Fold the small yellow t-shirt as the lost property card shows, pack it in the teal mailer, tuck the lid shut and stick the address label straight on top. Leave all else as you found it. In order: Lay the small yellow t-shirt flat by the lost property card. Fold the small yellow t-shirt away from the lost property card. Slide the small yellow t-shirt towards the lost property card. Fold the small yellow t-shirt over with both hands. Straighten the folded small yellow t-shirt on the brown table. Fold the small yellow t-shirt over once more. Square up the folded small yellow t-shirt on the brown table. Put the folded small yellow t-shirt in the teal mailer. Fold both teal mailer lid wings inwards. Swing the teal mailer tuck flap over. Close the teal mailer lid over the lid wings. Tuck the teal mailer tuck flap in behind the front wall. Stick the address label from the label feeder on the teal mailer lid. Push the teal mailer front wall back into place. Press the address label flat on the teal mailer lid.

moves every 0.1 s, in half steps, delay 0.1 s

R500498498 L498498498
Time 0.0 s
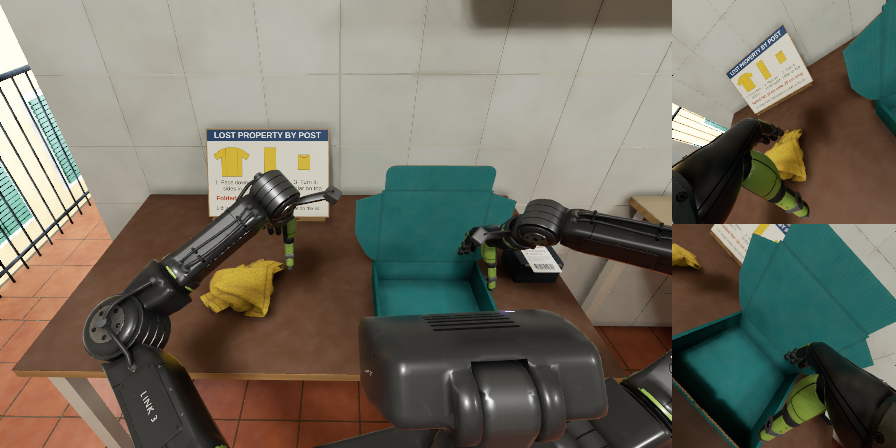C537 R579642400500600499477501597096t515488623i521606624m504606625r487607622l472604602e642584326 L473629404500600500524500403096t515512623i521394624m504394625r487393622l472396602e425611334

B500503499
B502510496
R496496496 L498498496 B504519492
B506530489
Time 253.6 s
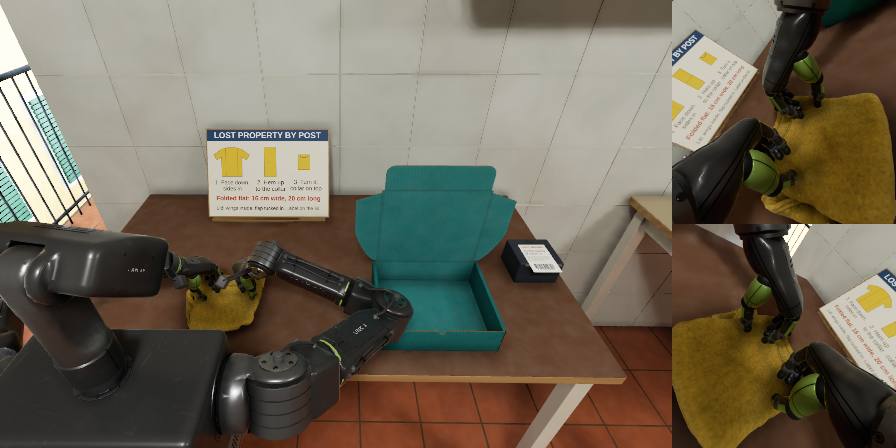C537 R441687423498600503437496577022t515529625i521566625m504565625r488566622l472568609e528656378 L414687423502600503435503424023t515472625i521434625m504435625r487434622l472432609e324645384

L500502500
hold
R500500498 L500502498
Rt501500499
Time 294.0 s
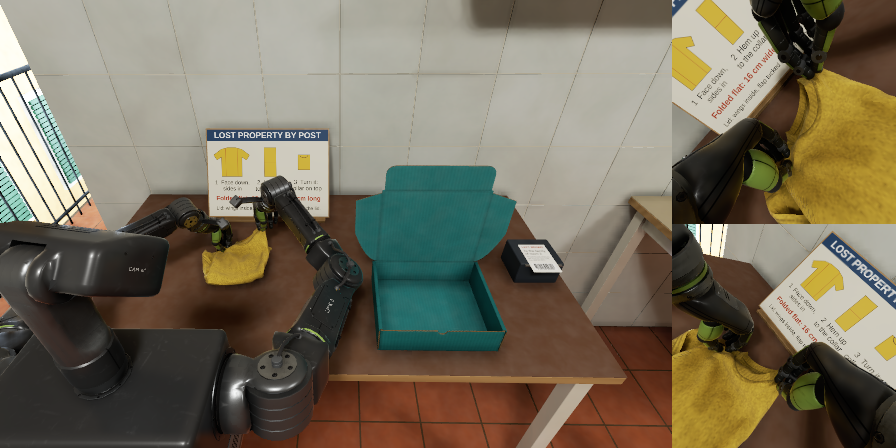C537 R444672475493600500459497591000t515548621i522556625m505555625r488550622l472552609e502646395 L411689472499600497470497405004t516458621i521441624m504438624r487441622l472439609e349644397

L498506498t499507502i500498501
Lt499508502i500497500m500499500r500497500l500497500
L498506496500500500500t499511502i500496500m500498500r500494500l500494500
Li500496500r500494500l500493500
Lt500511503i500497501
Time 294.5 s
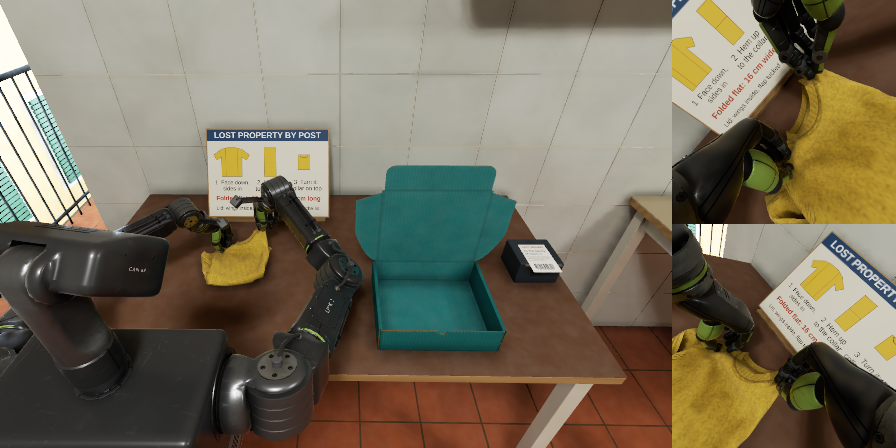C537 R444672476493600500459497591000t515548621i522556625m505555625r488550622l472552609e502646395 L411689472499600497470497405012t515463622i521437625m504436625r487437622l472436609e349644397

Lt500511503
Lt500501501i500501500r500505500l500505500
Lt501490497i500506498m500503499
L500506496t502481494i500510497m500506499
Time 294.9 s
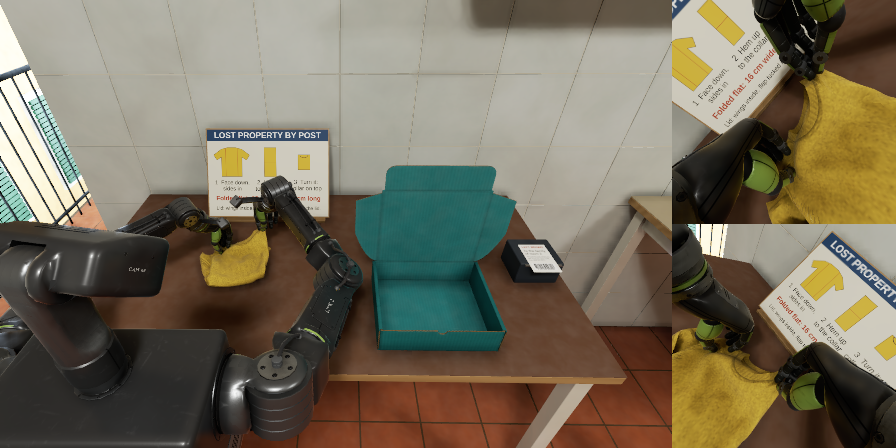C537 R444672475493600500459497591000t515548621i522556625m505555625r488550622l472552609e502646395 L411689472499600497470497405016t515467624i521436625m504436625r487437622l472435609e349644397

Lt502484495m500505499
Lt503480491i500511496m501506498r500501500l500502500
Lt503478489i499513495m501507497r500502500
L498504498t502482492i499512496l500502500
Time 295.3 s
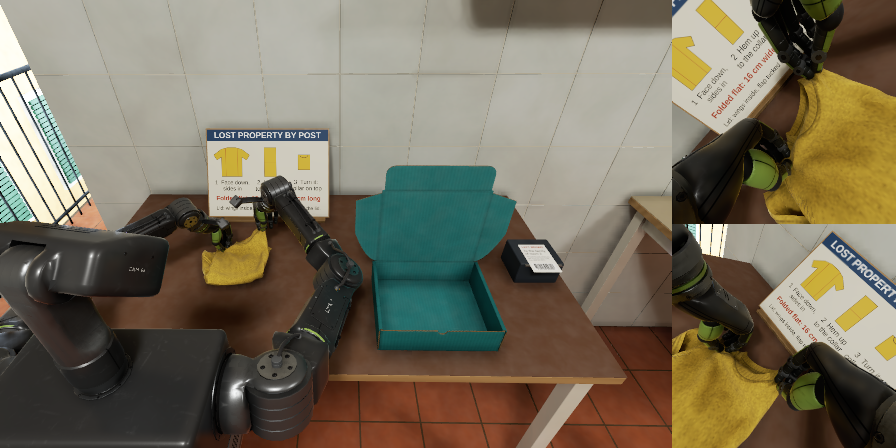C537 R444672476493600500459497591000t515548621i522556625m505555625r488550622l472552609e502646395 L411689472499600497470497405001t516456621i521441624m504440624r487440622l472438609e349645397

Lt502486494i499510497m500505499r500502500
L498504498t501490496i500508498m500504499r500502500l501502500
Lt501495499i500506499m500503500r500502500
L498506498t501490496i500509497m500504498l500502500
Lt501490496r500502500l500502500
Lt503480490i499514495m500508497
Lt504473484i499519492m500510496
Lt505469481i499521491m501511496
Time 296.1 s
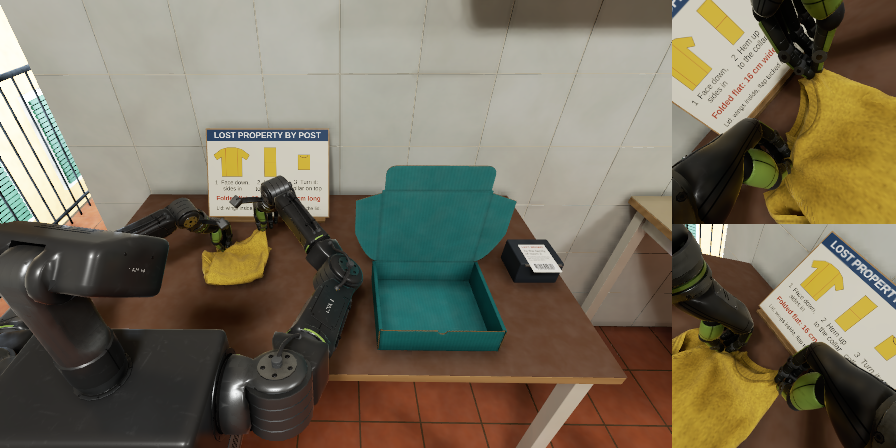C537 R444672475493600500459497591000t515548621i522556625m505555625r488550622l472552609e502646395 L411689472499600497470497405000t516455621i521441625m504442624r487445622l473443609e349645397

Lt505468480i499522490m501510495
L500504498t504468480m501510495r500501500l500501500
Li495523490
hold
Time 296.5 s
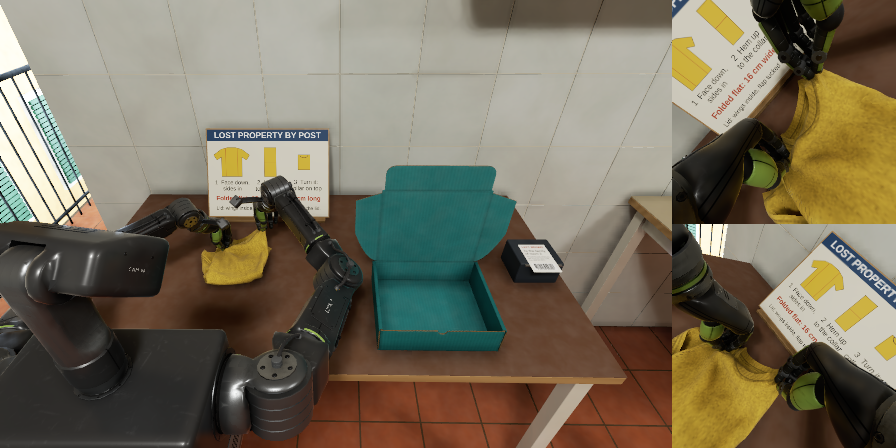C537 R444672476493600500459497591000t515548621i522556625m505555625r488550622l472552609e502646395 L411689472499600497469497405000t513453620i517440625m504443624r487445622l473443609e349645397

L498506496t507469480m501511495r500501500l500501500
Lt505469480i497524489r500501500l500501500
Lm500512495r500502500l500502500
hold
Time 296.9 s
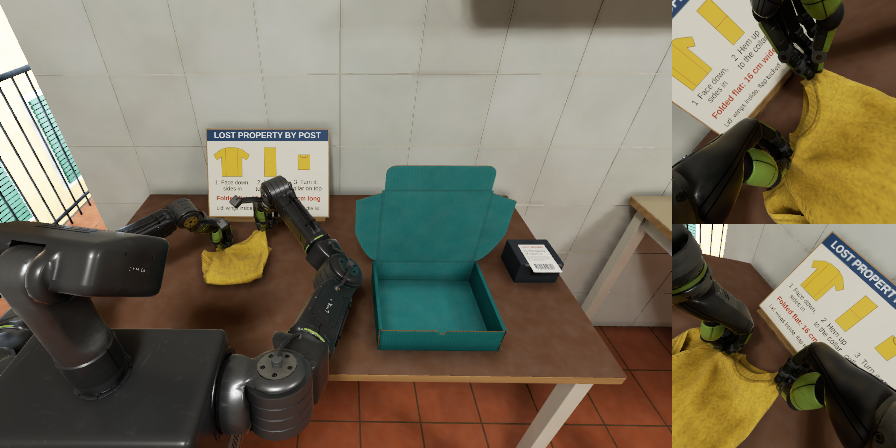C537 R444672475493600500459497591000t515548621i522556625m505555625r488550622l472552609e502646395 L411689472499600497470497405000t515451620i522442625m504443624r487446622l472445609e349645397

Li498524489
hold
hold
Lt507469480
L498504496i497524489m502512494
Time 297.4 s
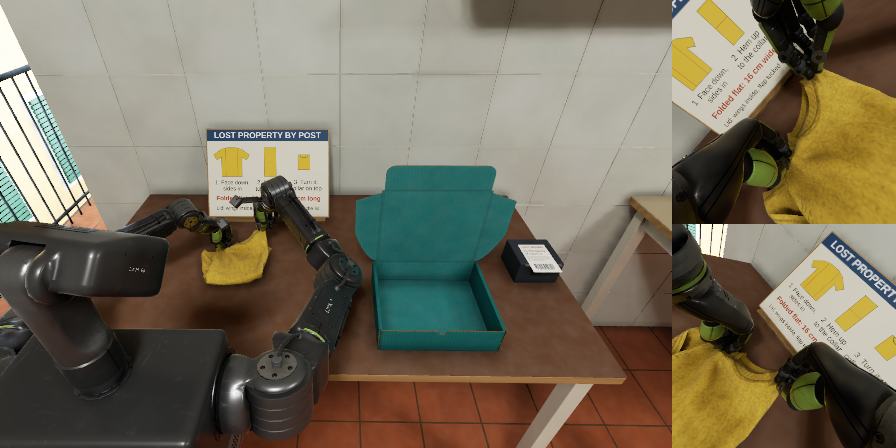C537 R444672476493600500459497591000t515548621i522556625m505555625r488550622l472552609e502646395 L411689472499600497470497405000t514451620i523442625m502443625r487448622l472446609e349645397

R500496498 L498496496500502500500
R500494496 L495484494500504500500
R499490494502500502500 L495468492502508500500
R499488490502498502500 L495456489504508500500i498525488r500501500l500501500
R501484488504498500500 L496450484504508500500m503513494
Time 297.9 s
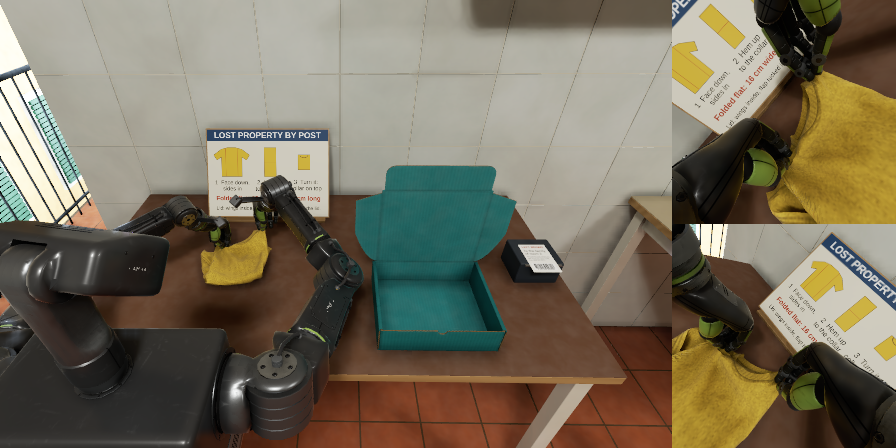C537 R444671475492600500459496591000t515548621i522556625m505555625r488550622l472552609e502646395 L410686472499600498467498406000t514451620i522441625m502443625r487448622l472446609e348644396

R502480486504496500500 L496448480504508498500
R502478484504496500500 L498448478506508497500
R502476480504496500500 L497452474506508497500
R502474478506496499500 L499454472506506497500
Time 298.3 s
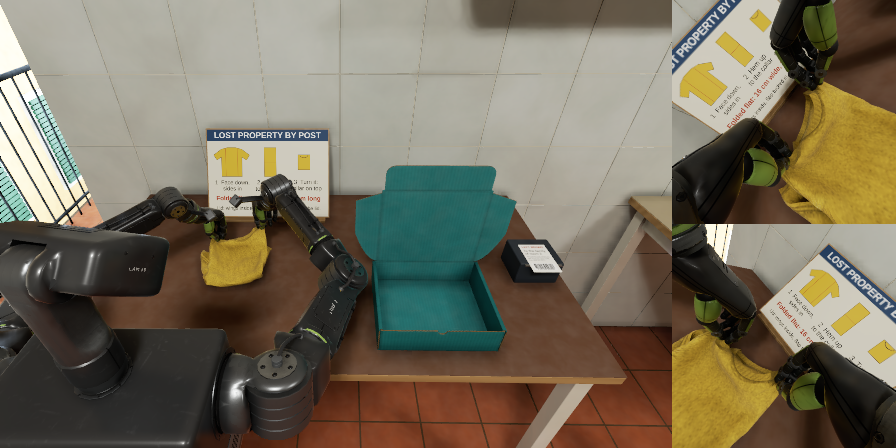C537 R444668473492600503457494590000t515548621i522556625m505555625r488550622l472552609e505646394 L409676468500600501461501408000t514450620i521441625m504443626r487449622l472447609e343640395

R501474476506494501500 L498456468506504497500
R501476470506492501500 L500458464508504497500e475486491
R502474466506492499500 L500462460508504495500e473488489
R500474464506492499500 L501466456508504495500e475492489
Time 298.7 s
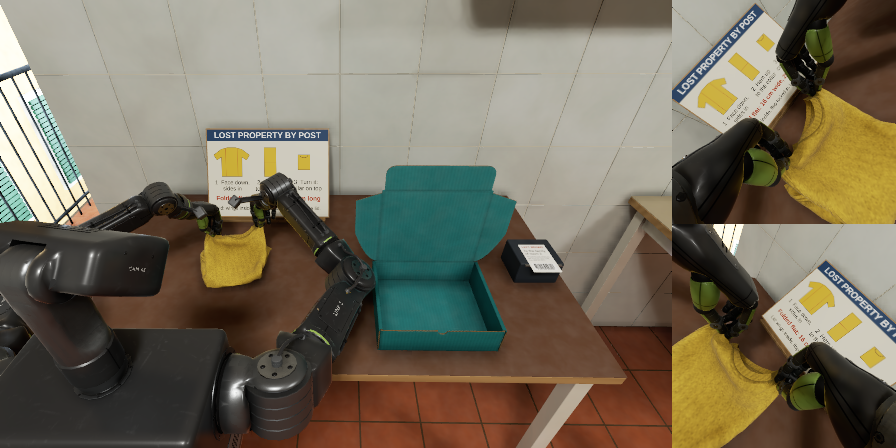C537 R445663468492599507453490588000t515548621i522556625m505555625r488550622l472552609e509646392 L409667462503600507458507410000t514451620i521441626m504443626r487449622l472447609e337638393

R500476462506492501500 L501468454508504495500e477496489
R502480460506492501500 L503472453508504495500e474496487
R505484459506492503500e530502485 L505478453508502497500
R505486455508492503500 L505482451508502497500
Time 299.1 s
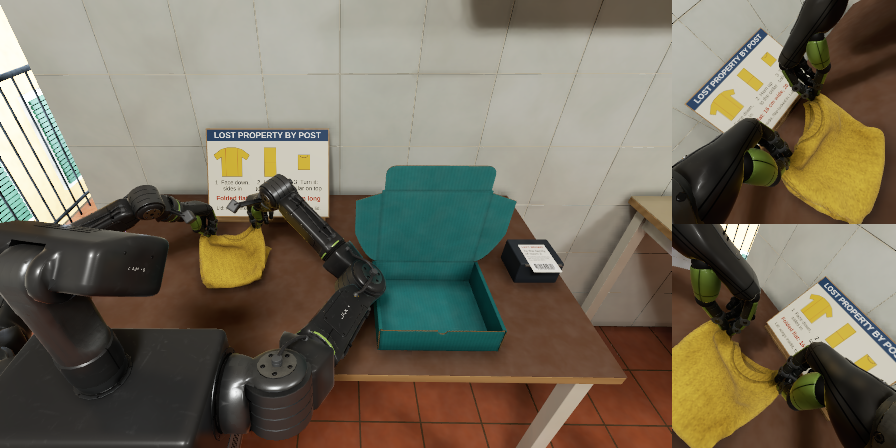C537 R445659461491599511449486585000t515548621i522556625m505555625r488550622l472552609e515647390 L410661454506599512456513411000t514451620i521441626m504443626r487449622l472447609e331636390

R505486455508490503500 L506484449508504495500
R505488457508490503500 L505488451508504495500
R506492461506492503500 L505492457506502497500
R505494469504494504500 L504494467504502498500
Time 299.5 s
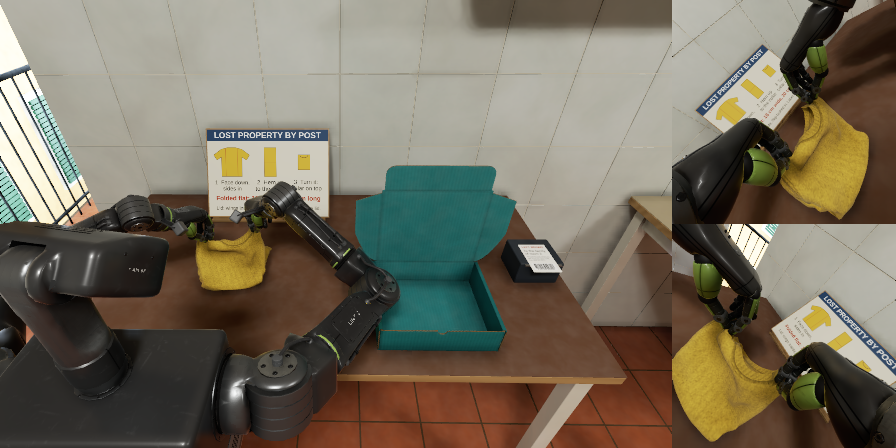C537 R446656451488598517443479580000t515548621i522556625m505555625r488550622l472552609e522648385 L411657443510598519454521414000t514451620i521441626m504443626r487449622l472447609e326637387

R504494477504496502500 L505496475504502498500
R500498486 L502498486
R499498494
hold
